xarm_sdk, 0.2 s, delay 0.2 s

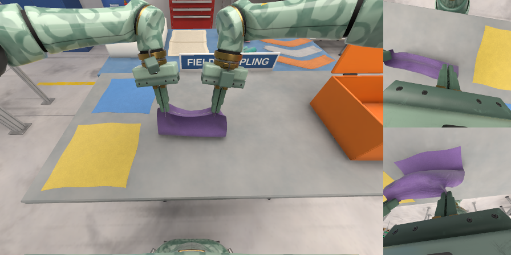R 489 -73 149, -33 13 -94, -2 -99 -13, 2. L 491 80 150, -33 -12 -94, 1 99 -13, 2. Base. Head 0 52. Camera 162 0 467, 62 0 -78, 0 -100 0
right.set_servo_cartesian([488.9, -72.5, 149.1, -172.2, 19.0, 1.5])
right.set_gripper_position(15)
left.set_servo_cartesian([491.3, 80.3, 149.8, -172.3, -18.7, 176.7])
left.set_gripper_position(18)
base.move(0.0, 0.0, 0.0)
head.move(0.0, 51.5)

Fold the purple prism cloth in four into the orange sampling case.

right.set_servo_cartesian([453.6, -71.7, 201.9, -172.3, 14.4, 0.8])
right.set_gripper_position(0)
left.set_servo_cartesian([455.7, 81.4, 202.9, -172.6, -14.1, 177.2])
left.set_gripper_position(41)
base.move(0.0, 0.2, 0.0)
